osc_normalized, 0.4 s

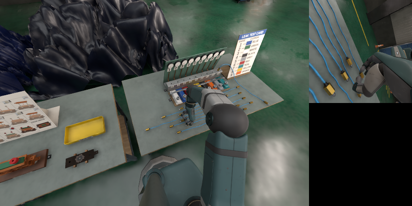R 252 413 852, -41 5 -91, 9 -99 -10, 9, tips 17 30 106, 17 64 108, 6 43 74. Base. Head 70 60. Camera -38 236 1565, 17 47 -87, 94 -34 0

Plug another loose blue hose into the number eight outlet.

[0.000, 0.000, 0.000, 0.000, 0.000, 0.000, 0.81, 0.000, 0.000, 0.000, 0.000, 0.000, 0.000, 0.000, 0.000, 0.000, -0.555, -0.001, 0.004, 0.000, 0.000]
